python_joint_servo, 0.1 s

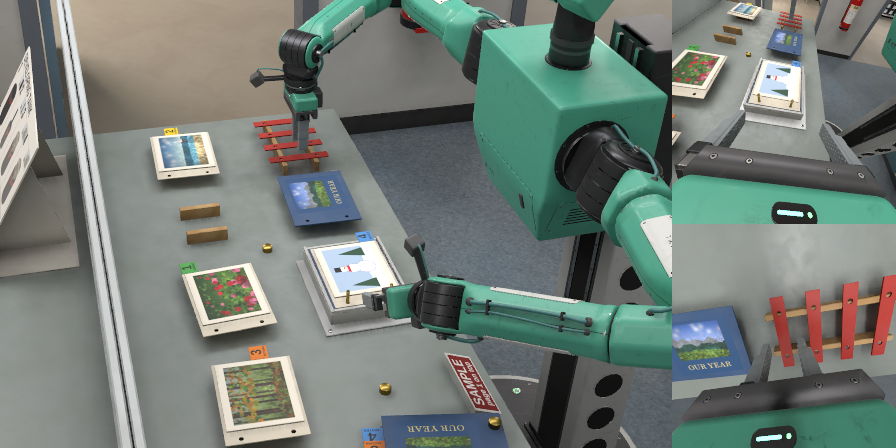R joints 99 83 -104 126 -91 84 43, 427 -405 72, 0 2 -100, -1 -100 -2, 38. L joints 109 80 -123 127 140 -44 106, 416 215 124, -1 -84 -54, -100 1 0, 110. Torso joints 626. Base. Camera 924 1451 1170, -25 -79 -57, -96 28 3
right.servo_j([1.734, 1.446, -1.819, 2.192, -1.595, 1.472, 0.752])
right.gripper.move(0.038)
left.servo_j([1.900, 1.394, -2.138, 2.225, 2.440, -0.765, 1.854])
left.gripper.move(0.110)
torso.move(0.626)
base.move(0.000, 0.000, 0.000)

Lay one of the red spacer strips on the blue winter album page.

right.servo_j([1.728, 1.444, -1.821, 2.191, -1.599, 1.466, 0.754])
